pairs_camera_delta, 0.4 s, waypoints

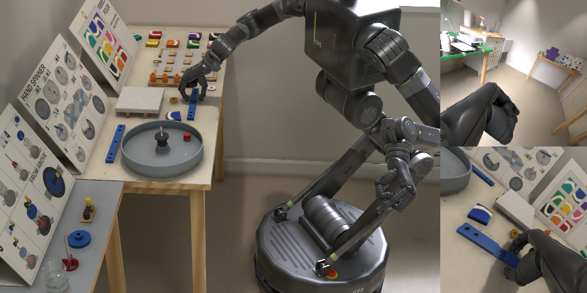R -93 -176 2256, 0 82 58, -100 -4 6, 35, tips 15 22 125, 24 72 125, 7 72 126, -10 41 66, -21 39 60. L 386 151 1528, -66 75 -9, -61 -46 65, 0, tips 21 -44 81, 17 -48 124, 6 -44 74, -10 -41 66, -22 -39 60. Base. Camera 1162, 0 -82 -57

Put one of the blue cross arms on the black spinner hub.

R: position x=-1 y=+1 z=+0 rotation rx=+0.0 ry=+0.0 rz=+0.1 grip=-13 thumb thumb_x=+0 thumb_y=+6 thumb_z=+0 index index_x=+0 index_y=-11 index_z=+0 middle middle_x=+0 middle_y=-6 middle_z=+0 ring ring_x=+0 ring_y=+0 ring_z=+0 little little_x=+0 little_y=+0 little_z=+0 | L: position x=+0 y=+0 z=+0 rotation rx=+0.0 ry=+0.0 rz=-0.1 thumb thumb_x=+0 thumb_y=+0 thumb_z=+0 index index_x=-1 index_y=+0 index_z=+0 middle middle_x=+0 middle_y=+0 middle_z=+0 ring ring_x=+0 ring_y=+1 ring_z=+0 little little_x=+0 little_y=+0 little_z=+0
